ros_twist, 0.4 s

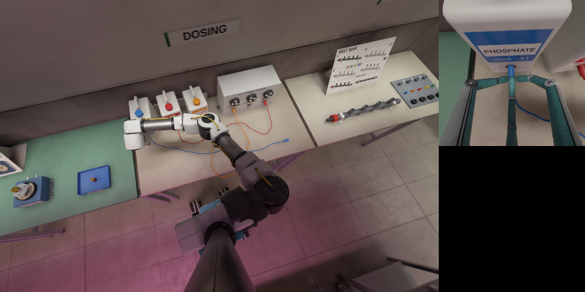R 631 191 62, 51 -8 -86, -57 -78 -26, 19, tips 0 -16 200, 15 9 200, 12 -7 186. Base. Camera 36 -24 1078, 33 -14 -93, -39 -92 0

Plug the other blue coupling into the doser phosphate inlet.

twist: {linear: {x: -0.074, y: -0.038, z: 0.097}, angular: {x: -0.01, y: 0.01, z: -0.18}}
gripper: {position: 0.019}
thumb: {thumb_x: 0.000, thumb_y: 0.000, thumb_z: 0.000}
index: {index_x: 0.000, index_y: 0.000, index_z: 0.000}
middle: {middle_x: 0.000, middle_y: 0.000, middle_z: 0.000}
cmd_vel: {linear: {x: 0.000, y: 0.000}, angular: {z: 0.000}}
